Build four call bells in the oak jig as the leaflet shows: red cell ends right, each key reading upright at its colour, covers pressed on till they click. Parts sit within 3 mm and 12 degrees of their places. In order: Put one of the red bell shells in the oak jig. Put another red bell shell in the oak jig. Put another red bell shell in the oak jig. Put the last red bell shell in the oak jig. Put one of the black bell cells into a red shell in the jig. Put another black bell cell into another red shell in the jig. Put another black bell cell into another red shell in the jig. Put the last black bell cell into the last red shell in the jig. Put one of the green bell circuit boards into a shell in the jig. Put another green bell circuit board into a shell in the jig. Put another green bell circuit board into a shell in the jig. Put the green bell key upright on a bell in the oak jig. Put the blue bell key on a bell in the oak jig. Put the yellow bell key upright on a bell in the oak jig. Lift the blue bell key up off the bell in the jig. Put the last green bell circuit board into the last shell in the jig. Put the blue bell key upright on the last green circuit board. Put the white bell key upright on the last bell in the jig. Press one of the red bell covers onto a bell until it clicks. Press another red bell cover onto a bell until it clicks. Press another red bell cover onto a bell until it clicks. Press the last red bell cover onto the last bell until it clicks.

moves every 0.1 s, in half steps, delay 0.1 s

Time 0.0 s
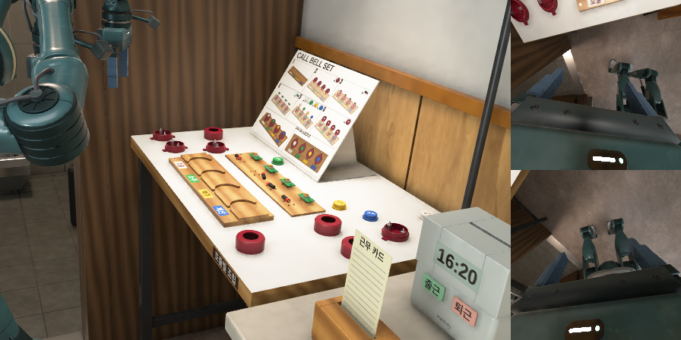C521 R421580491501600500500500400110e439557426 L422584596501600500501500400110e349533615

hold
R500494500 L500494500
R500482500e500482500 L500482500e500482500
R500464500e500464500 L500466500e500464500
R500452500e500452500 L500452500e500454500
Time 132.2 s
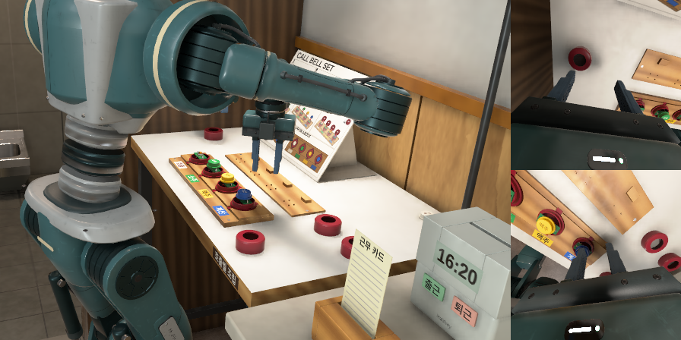C521 R515619552501600499599499484036e558562493 L480615664500600500542500409072e410549639

B508524500
B509526501
B509524501
B507518500
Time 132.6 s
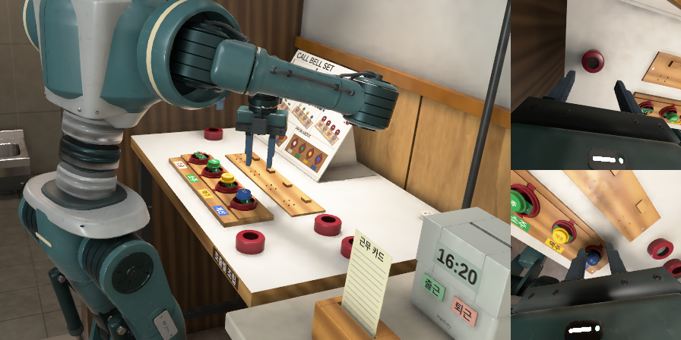C521 R510619561501600499599499484036e554562501 L476615673500600500542500409072e406549648

B503509500
hold
hold
hold
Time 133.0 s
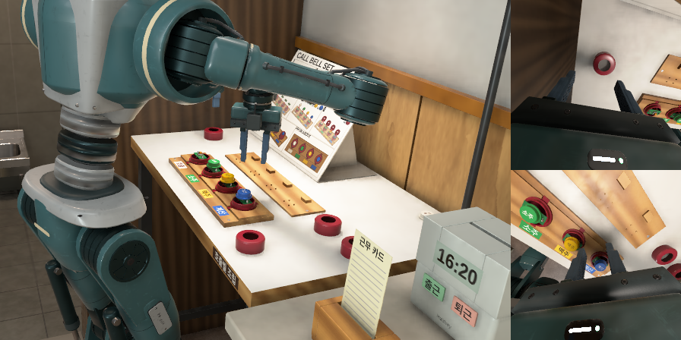C521 R508619566501600499599499484036e552562506 L473615678501600500543500409072e403549653

hold
hold
hold
R526502496500510498506
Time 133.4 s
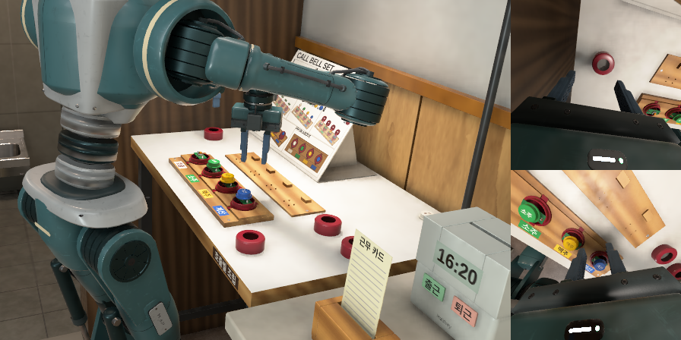C521 R508619565501600499599499484036e552562506 L474615678500600500543500409072e404549653

R555506495500524496500
R581508493501534494500
R597510490503540492500
R603512489503544490500
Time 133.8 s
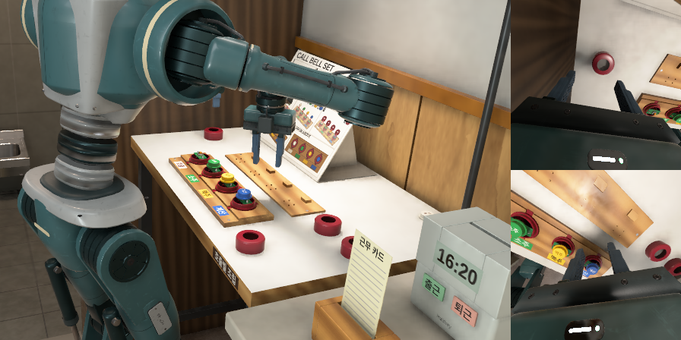C521 R519620564503600499595496469042e553561500 L474615678500600500542500409072e404549653

R605512489503544490500
R605510489505544490500
R603510489505544490500
R603510489505544492500
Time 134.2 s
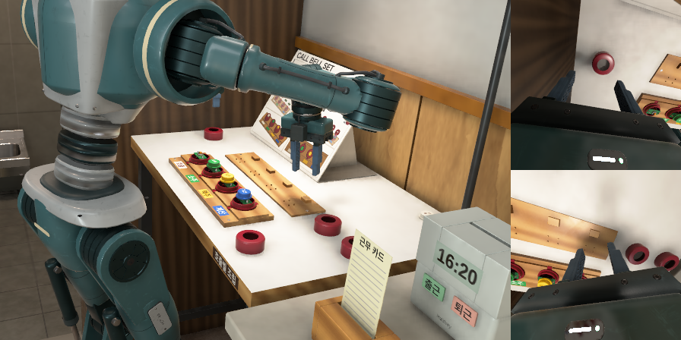C521 R542622561510600499579492440042e553560490 L474615678500600500543500409072e404549653

R603510491507542493500
R605512489507544491500
R603512489507544491500
R603510491509544491500
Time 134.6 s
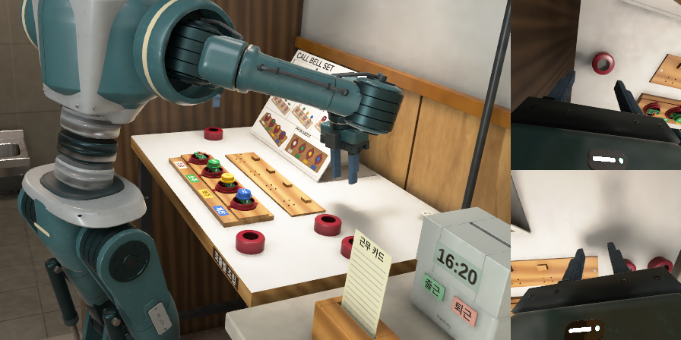C521 R564624559515599499555491417042e553560486 L474615678500600500543500409072e404549653

R605510491509542491500
R605510489509542491500
R603510489509542491500
R601514491509538491500
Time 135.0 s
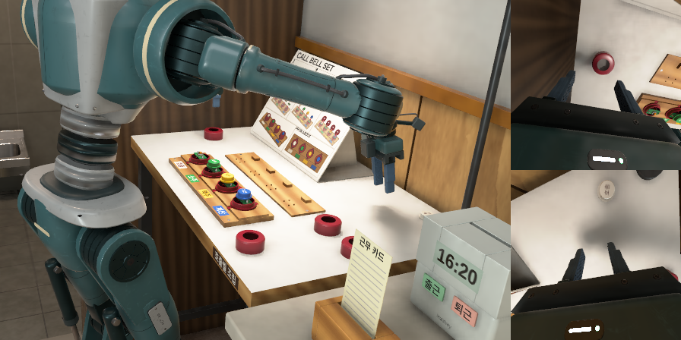C521 R584626556521598499529493404042e553560486 L474615678500600500543500409072e404549653

R597520492509532493500
R577522495506520495500
R555522495
R530514499502502498500
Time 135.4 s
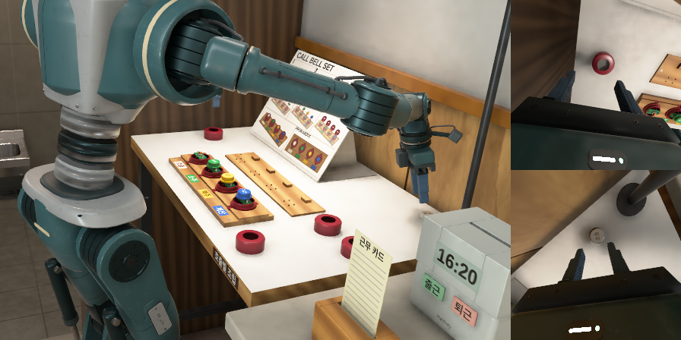C521 R607630553526597499501499400042e553563493 L474615678500600500543500409072e404549653

R514506501
R504502502
hold
hold
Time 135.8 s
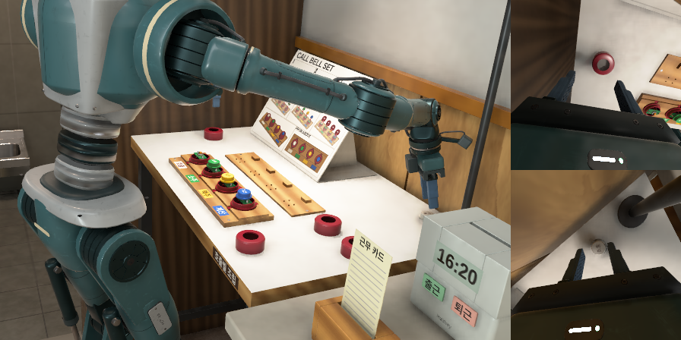C521 R611632553526596500500500400042e552563495 L474615678500600500543500409072e404549653

hold
hold
R500514496
R501528494
R498532496
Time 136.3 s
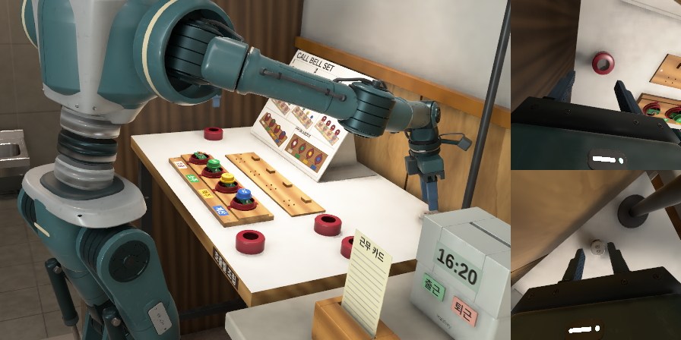C521 R612634553527596500500500400042e552564495 L474615678500600500543500409072e404549653

R498528498
R500520500
R500514500500500500479
R500508500
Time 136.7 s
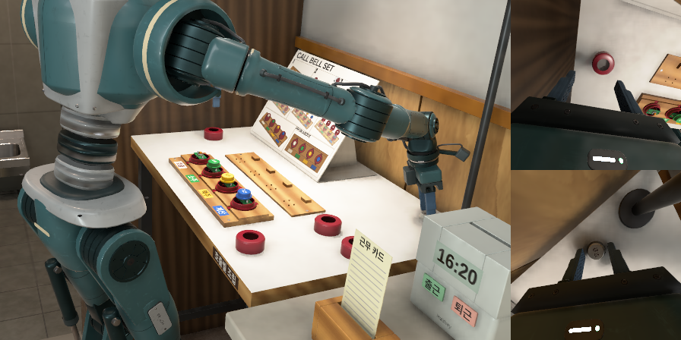C521 R612639552527596500500500400042e552566496 L474615678500600500543500409072e404549653

R500506500
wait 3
R500502500500500500492
hold
hold
R496474502
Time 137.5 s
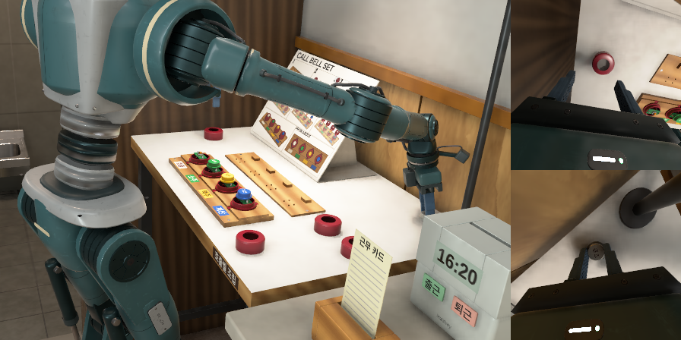C521 R612640552527596500500500400028e551567497 L474615678500600500543500409072e404549653

R486450505500502500500
R456448518500512502500
R423466531500520504500
R404482540500524504500
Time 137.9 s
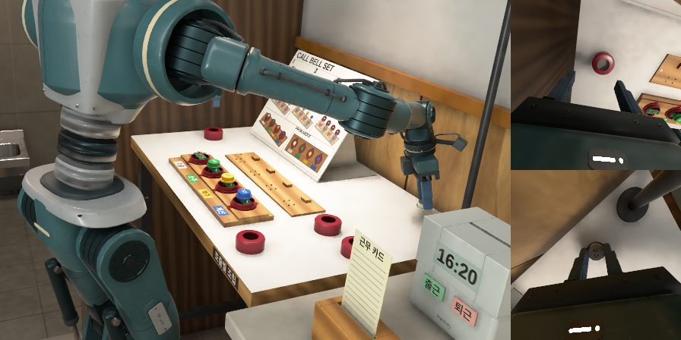C521 R607632554526596499496500400028e552564494 L474615678500600500543500409072e404549653

R400490542500526502500
R398494541502526502500
R400494542502526504500
R398494541500526504500
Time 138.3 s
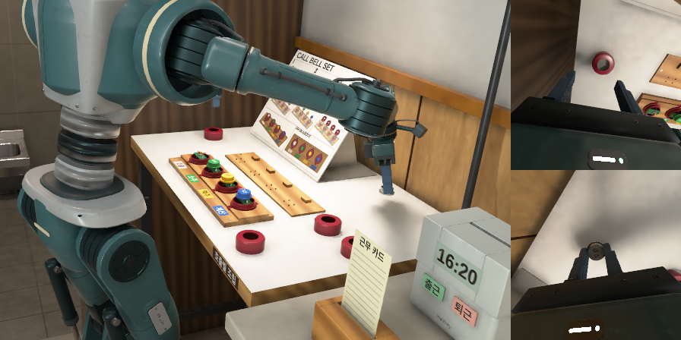C521 R586629563525597495478501403028e552564495 L474615678500600500543500409072e404549653

R398494543500526502500
R400494542500526502500
R396494541500526502500
R398494541500526502500
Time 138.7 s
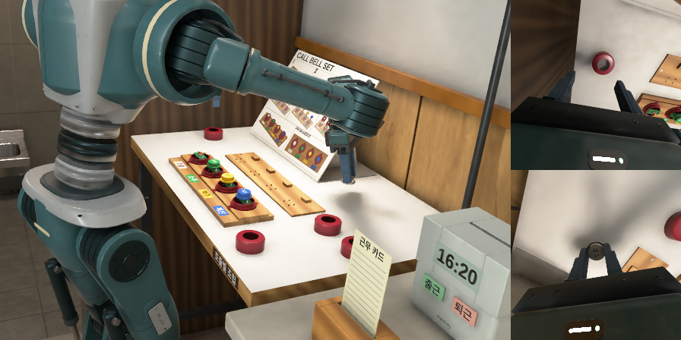C521 R564628573522597491459501409028e551567503 L474615678500600500543500409072e404549653

R398494543500526502500
R398494543500526502500
R398494541500526500500
R398494541498528500500e470508572
